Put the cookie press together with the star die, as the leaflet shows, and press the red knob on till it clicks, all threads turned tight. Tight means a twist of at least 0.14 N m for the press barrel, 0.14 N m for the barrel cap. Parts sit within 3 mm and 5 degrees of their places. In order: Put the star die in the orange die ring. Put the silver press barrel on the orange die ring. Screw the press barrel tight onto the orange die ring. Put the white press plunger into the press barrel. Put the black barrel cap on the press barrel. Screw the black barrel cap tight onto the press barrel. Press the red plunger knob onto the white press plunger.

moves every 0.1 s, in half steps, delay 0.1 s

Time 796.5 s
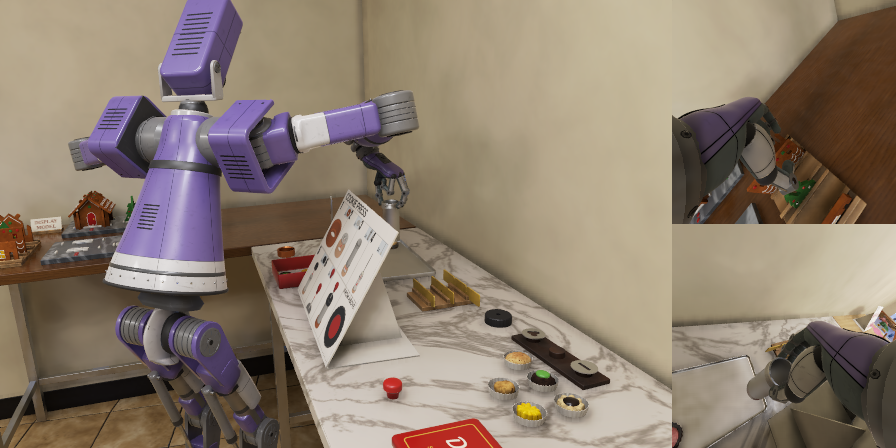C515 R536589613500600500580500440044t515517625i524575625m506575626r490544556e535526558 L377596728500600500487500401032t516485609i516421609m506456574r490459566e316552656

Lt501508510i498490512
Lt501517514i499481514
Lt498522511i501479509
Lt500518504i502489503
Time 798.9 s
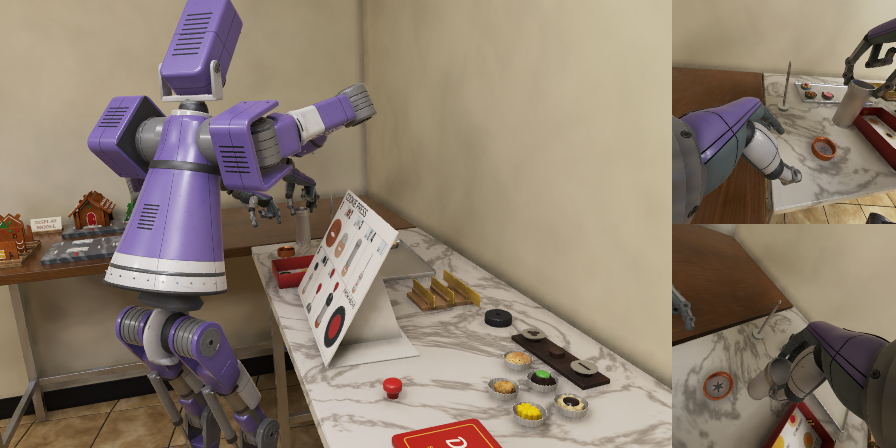C515 R464604662500600499568501573043t516517624i524575626m506575625r490544556e511524614 L447622689518571432403500474048t515496625i515410626m506456574r490460566e358582667

R438516545503462500500t500513498i499493499m500493498 L564524469482528495500
R457512530503474500500t500512498m500494498 L545518478487520498500
R478504517501486501500t500511499i499494499m500495499 L522510488494512500500
R493500507 L507504496
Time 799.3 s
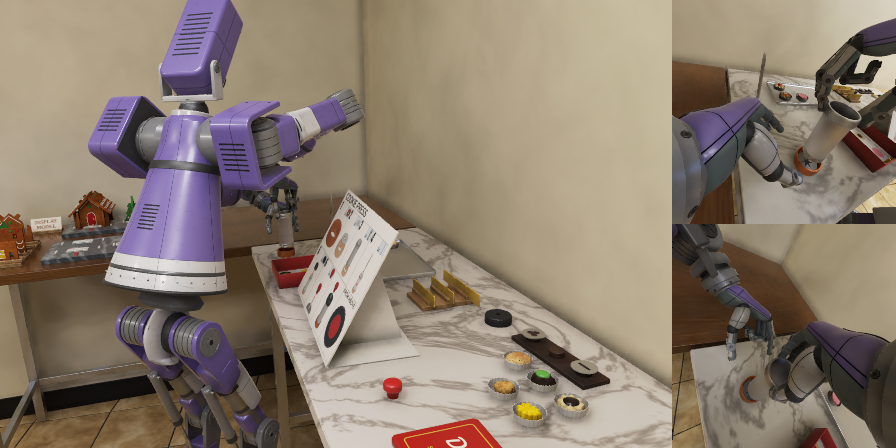C515 R456606668500600500555500584044t516517625i524575626m506575625r490544556e506526620 L454625684510564424401500488049t515496625i515410626m506456574r490460566e376583667

R500500503500498500500
Ri499495499
Rt501510498
Rt501509499m500496499
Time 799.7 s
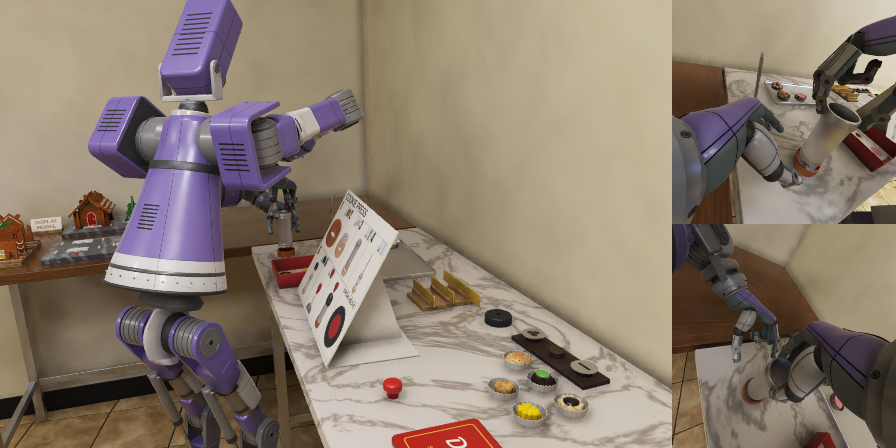C515 R456606668500600500554500584044t515516625i524575625m506575625r490544556e506527620 L454625684510564424401500487049t515496625i515410626m506456574r490460566e376582667

L500500500
Rt501513498i499494499m500494498
Rt501517497i499492499m500492498 L500502497
L502512485
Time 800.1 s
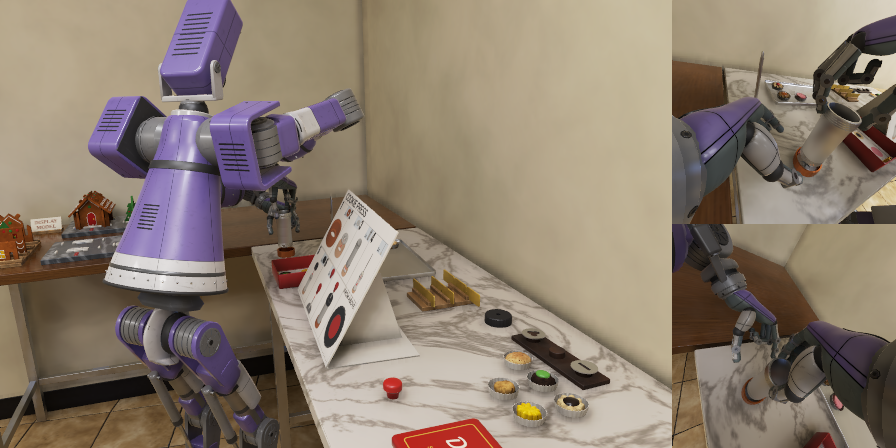C515 R456606668500600500554500584043t516517625i524575625m506575625r490544556e506527620 L455626684510565424401500487049t515496625i515410626m506456574r490460566e376583667

L504522472499500501500
Rt501515498 L506530465e488516489
Rt501513498i499493499m500494499 L506532462e485516487
Rt501512498 L503532462
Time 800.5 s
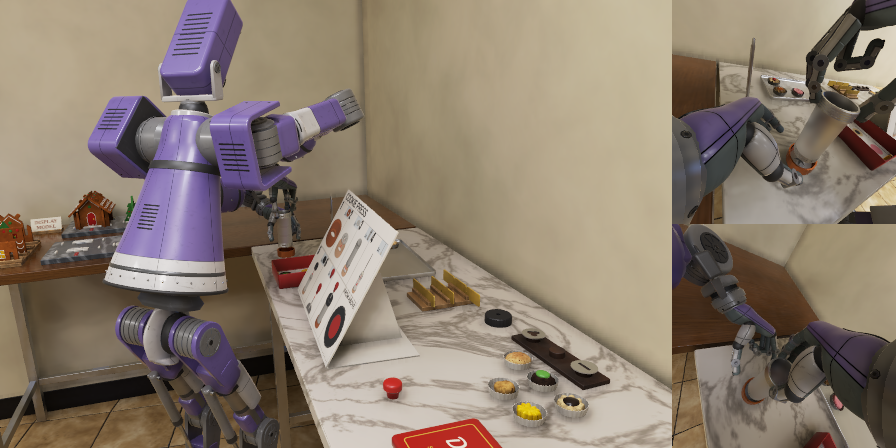C515 R456606668500600500554500584043t516517625i524575625m506575625r490544556e506527620 L456631677509564424401500487049t515496625i515410626m506456574r490460566e374586665

Rt500511499i499494499 L503530465t500498500i500501500
Rm501495499 L503528468t500492500i500507500
Rt500510499i499495499 L506522473t500488500i500510500
L502514485t500489500i500510500
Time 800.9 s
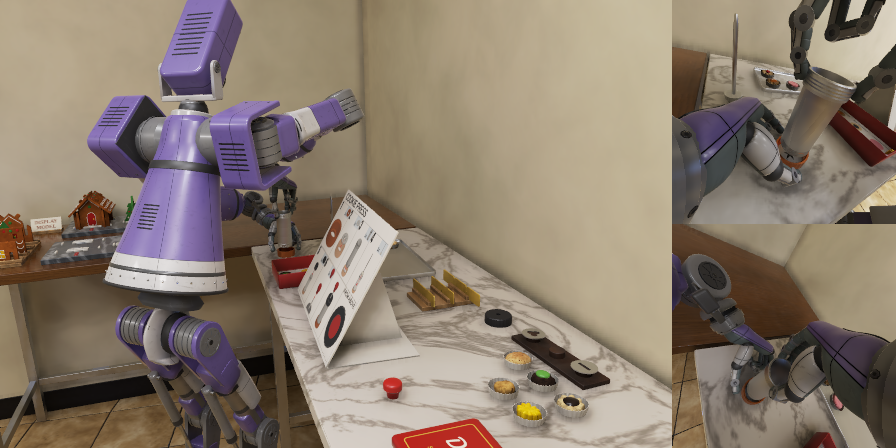C515 R456606668500600500554500584044t515516625i524575625m506575626r490544556e506527620 L456637670509564424401500487038t515490625i515416626m506456574r490460567e372590662

Rt501509499m500496499 Lt500496500i500504500r500500499
Ri499496500r500499500 Lt501479497i502521497m500500498r500500497
Rr500499501 Lt503459488i504540488m500500497
Lt505448479i507551478m500500497r500500497
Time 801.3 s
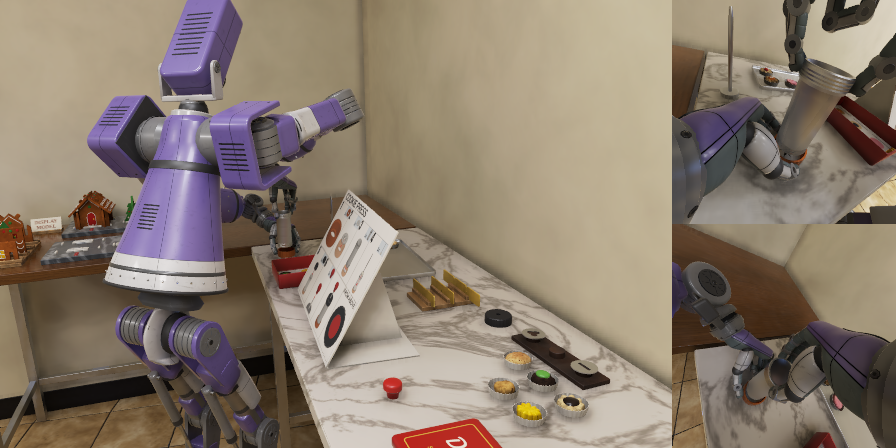C515 R456606668500600500554500584044t516516625i524575626m506575626r490543556e506526620 L456638669510564424401500487032t515485625i514420626m506456573r490459564e372591661

Lt505450480i507549480m500500497r500500497
Rt500508499 Lt504451481m500500497r500500497
Rt500507499i499496499m500497499r500500501 Lt503461487i506543486m500500497r500500497
R500500500t500505499i500497499m500498499r500499502 Lt502471492i504537491m500500497r500499497
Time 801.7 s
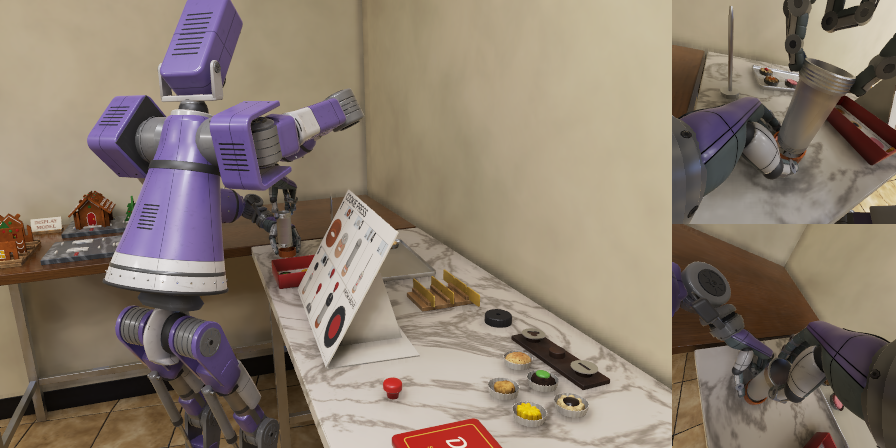C515 R456606668500600500554500584044t516516625i523575626m506575626r490543557e506527620 L456638669510564424401500487030t515481624i516418625m506456569r490459560e372591661

R501510499r500499502 Lt501479496i502529495m500500497
R503522497t500510499i499496499m500496499r500499502 Lt500487498i500520498m500500497r500499497
R503526497t501517497i499492499m500492498r500500501 Lt500491499i499514499m500500497
R501522499500504500500t502526495i498488498m500488497r500501499 Lt500492499i500510499m500500497r500499498
